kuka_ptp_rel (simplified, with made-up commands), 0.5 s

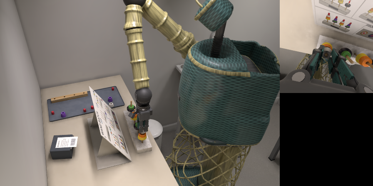R joints 137 -2 49 135 -69 -32 91, 401 88 1044, 0 0 -100, 26 -97 0, 24. Torso joints 766. Base. Camera 453 1080 2058, -3 -79 -61, -100 3 1

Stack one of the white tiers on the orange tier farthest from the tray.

PTP_REL {A1 -0.87, A2 -1.58, A3 -1.31, A4 -0.26, A5 -2.20, A6 1.62, A7 1.91}
GRIP(16.1)
